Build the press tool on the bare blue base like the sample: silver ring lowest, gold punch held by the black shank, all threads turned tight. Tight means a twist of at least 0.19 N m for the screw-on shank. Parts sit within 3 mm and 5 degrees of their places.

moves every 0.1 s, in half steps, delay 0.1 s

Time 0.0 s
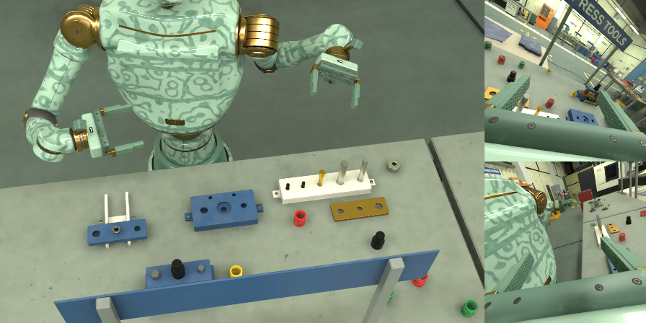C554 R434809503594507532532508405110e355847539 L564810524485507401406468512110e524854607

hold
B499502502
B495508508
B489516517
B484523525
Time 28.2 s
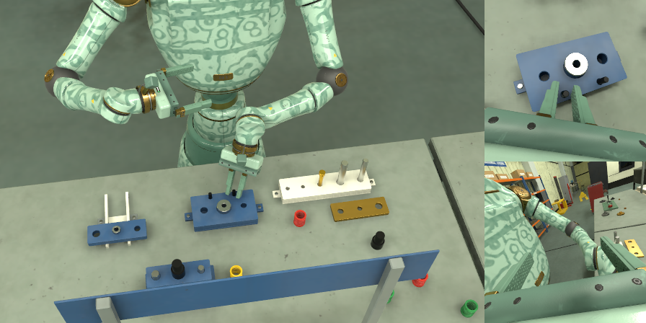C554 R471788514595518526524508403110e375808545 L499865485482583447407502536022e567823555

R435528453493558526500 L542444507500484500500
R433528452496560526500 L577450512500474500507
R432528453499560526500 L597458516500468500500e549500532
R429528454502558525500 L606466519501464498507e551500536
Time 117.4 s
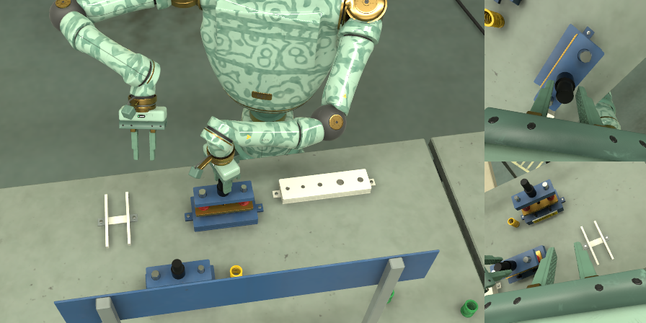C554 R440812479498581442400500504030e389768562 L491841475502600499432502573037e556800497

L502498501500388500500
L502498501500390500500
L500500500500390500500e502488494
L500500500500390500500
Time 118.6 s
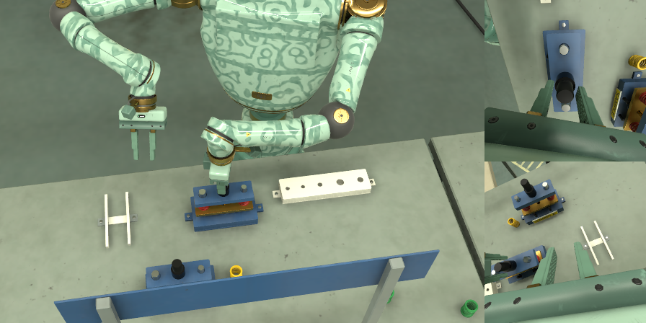C554 R440812479498581442400500504030e389768562 L491841474502600499511499401037e559790492

L502498501500390500500
L500498500500390500500
L500498500500390500500
L502500501500390500500
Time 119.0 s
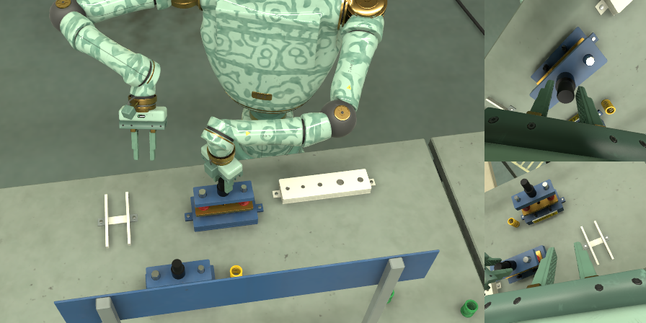C554 R440812479498581442400500504030e389768562 L491841474501600499581498441037e559786490

L502500501500390500500e501486496
L500498500500390500500
L500498500500390500500
L502500501499390502500
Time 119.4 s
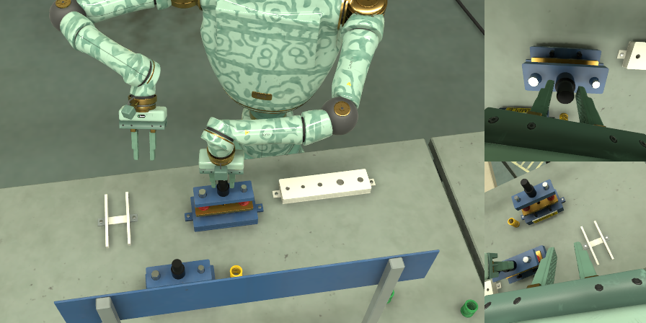C554 R440812479498581442400500504030e389768562 L491841474502600499598499520037e559782489

L502500501499414502500
L502498501500458500500
hold
hold
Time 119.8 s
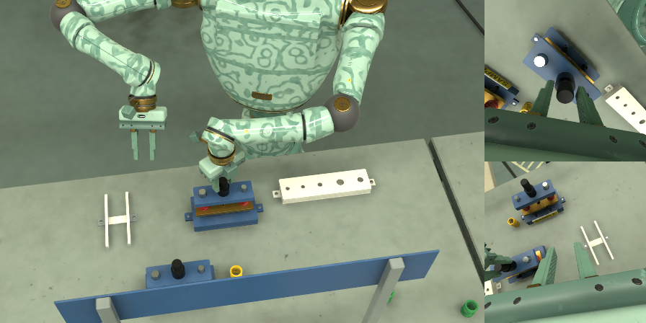C554 R440812479498581442400500504030e389768562 L491840474501600499577500564037e560780488

L499500502500502500463
hold
hold
hold
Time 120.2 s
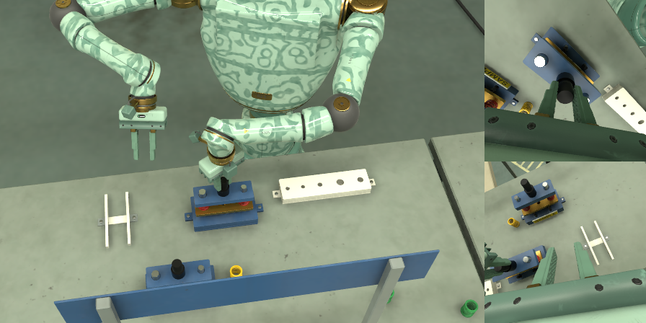C554 R440812479498581442400500504030e389768562 L491840474501600499577500564024e560780488

L500500500500524500500
L500500500500568500500
L500500500500600500500e500524506
L500500500500610500500
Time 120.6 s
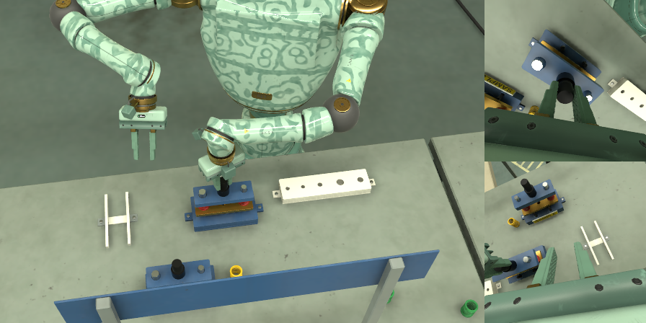C554 R440812479498581442400500504030e389768562 L491841474501600499594499535024e560783489

L500500500500612500500
L500500500500612500500
L500500500500610500500
L500500500501610498500
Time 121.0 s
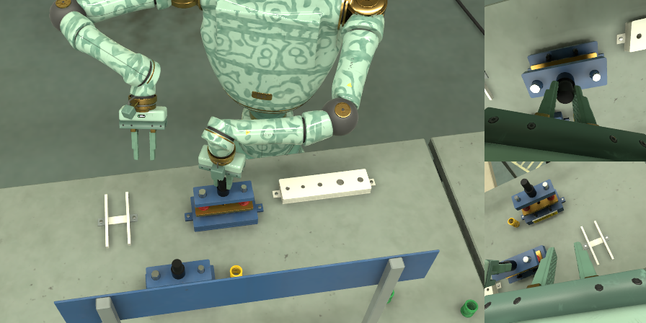C554 R440812479498581442400500504030e389768562 L491841474501600499589499454024e560787490

L500500500501610498500e495522509
L499500502500610500500
L499500502500610500500
L499500502500610500500
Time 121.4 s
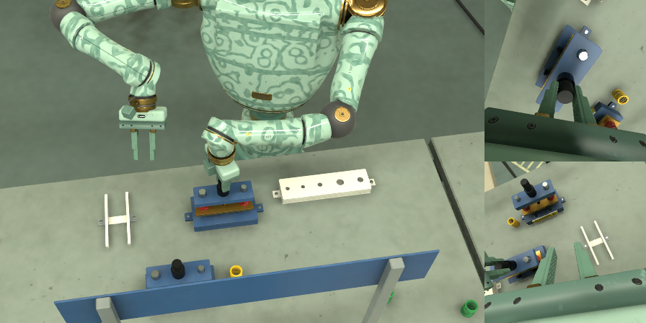C554 R440812479498581442400500504030e389768562 L491841474501600499527499404024e559791492

L499500502500612500500
L499500502501612498500
L499500502501610498500e492518512
L499500502500610500500
